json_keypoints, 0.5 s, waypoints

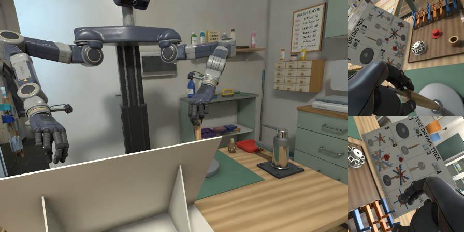R 545 -334 166, 34 -9 -94, 78 59 22, 46, tips 15 17 124, 24 77 125, 6 77 125, -10 40 66, -21 39 60. L 505 156 199, -1 0 -100, -52 86 1, 15, tips 16 -30 124, 25 -60 126, 5 -60 125, -10 -43 56, -22 -42 51. Base. Camera 1178 -178 402, -92 32 -23, 34 94 -5
{"right": {"points": [504.6, -323.2, 277.9, 519.7, -353.4, 158.2, 570.8, -314.7, 172.9], "thumb": [14.9, 16.5, 124.3], "index": [23.6, 77.2, 125.2], "middle": [6.0, 77.2, 125.2], "ring": [-9.9, 40.4, 66.2], "little": [-21.4, 39.2, 59.5]}, "left": {"points": [506.7, 156.3, 318.6, 496.3, 171.0, 198.8, 514.1, 141.4, 198.5], "thumb": [15.8, -30.3, 124.1], "index": [25.4, -59.9, 125.9], "middle": [5.1, -59.9, 125.1], "ring": [-10.1, -43.1, 55.7], "little": [-21.8, -42.0, 50.9]}, "base": [0.0, 0.0, 0.000]}

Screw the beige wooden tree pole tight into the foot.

{"right": {"points": [504.4, -323.1, 277.9, 519.5, -353.2, 158.1, 570.6, -314.5, 172.9], "thumb": [15.1, 16.4, 124.3], "index": [23.6, 77.3, 125.2], "middle": [6.0, 77.3, 125.2], "ring": [-10.0, 40.4, 66.3], "little": [-21.1, 39.3, 59.6]}, "left": {"points": [505.7, 156.0, 319.1, 508.6, 165.3, 199.1, 501.3, 146.4, 199.1], "thumb": [16.3, -51.1, 117.0], "index": [21.8, -46.5, 121.5], "middle": [5.6, -49.7, 120.9], "ring": [-10.2, -43.2, 55.4], "little": [-21.2, -41.1, 51.7]}, "base": [0.1, 0.2, 0.000]}
